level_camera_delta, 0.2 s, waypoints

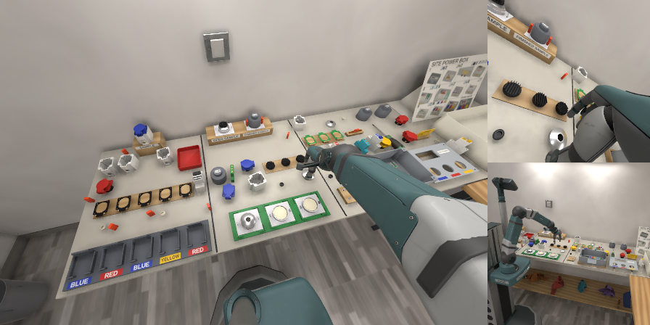R 241 518 338, 0 100 -1, 18 1 98, 42, tips 15 7 124, 15 85 126, 6 44 74. Base. Head 76 55. Camera 633, 0 82 57, 100 0 0

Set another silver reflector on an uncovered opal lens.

R540520528501506500501t500500500i500500500m500500500 B500500500
